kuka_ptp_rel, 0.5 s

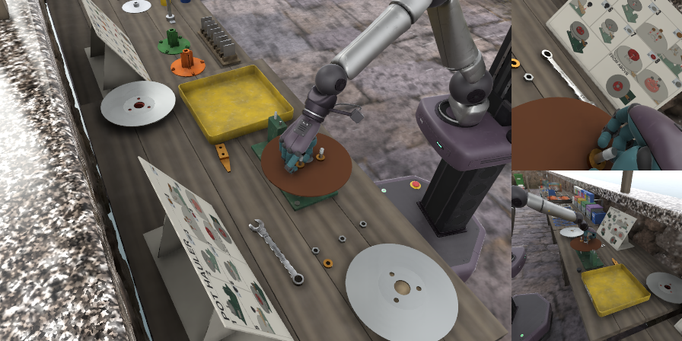R joints 16 35 35 87 -7 28 -22, 633 154 884, 2 0 -100, 82 58 2, 14, tips 17 26 106, 17 67 108, 6 43 74, -10 40 66, -21 39 60. Torso joints 536. Base. Camera 916 858 1674, -16 -66 -73, -98 22 1

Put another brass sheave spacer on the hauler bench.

GRIP(6.0)
SET_thumb({thumb_x 0.4, thumb_y 2.3, thumb_z -0.1})
SET_index({index_x 1.1, index_y -6.9, index_z -0.1})
